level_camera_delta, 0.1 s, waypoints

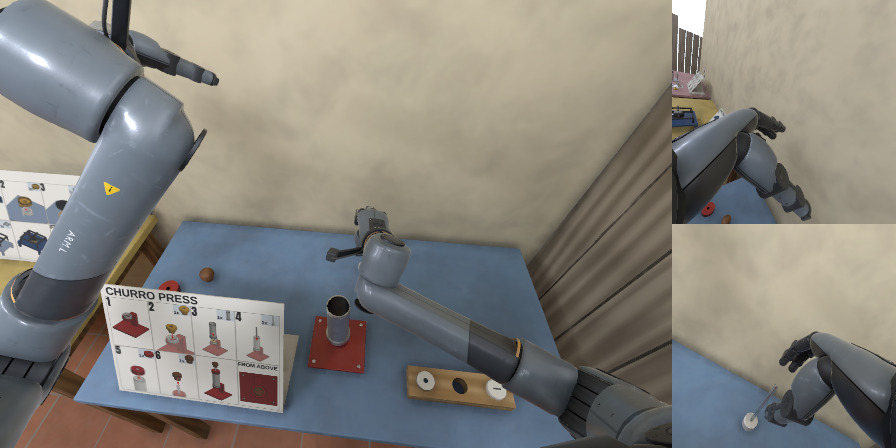R 58 563 479, -11 93 36, 12 -35 93, 60, tips 16 8 123, 27 85 125, 6 85 125, -13 40 66. L -221 158 440, 32 50 80, 89 13 -44, 96, tips 17 13 122, 29 -106 124, 6 -107 125, -18 -107 121. Base. Camera 1658, 0 74 68, 100 0 0

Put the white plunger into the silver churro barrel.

R525527570483492490501t500500500i500500500m500499500r500500499 L500501500 B500500500
